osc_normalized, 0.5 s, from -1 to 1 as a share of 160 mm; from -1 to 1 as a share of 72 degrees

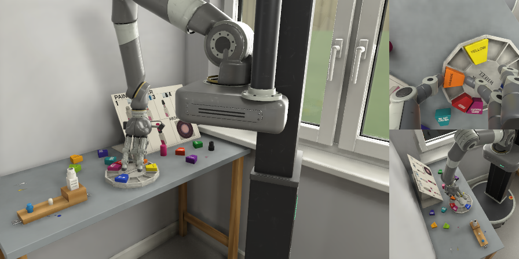R 455 -134 41, -2 8 -100, -24 97 9, 41, tips 0 -33 175, 30 98 176, 0 32 178, -30 99 175. Camera -166 835 541, 35 -88 -31, -93 -37 1

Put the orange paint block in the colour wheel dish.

[0.031, 0.006, 0.097, -0.002, -0.003, -0.003, 0.25, 0.000, -0.038, 0.003, 0.000, 0.108, -0.070, 0.000, 0.038, 0.001, 0.000, 0.105, -0.067]
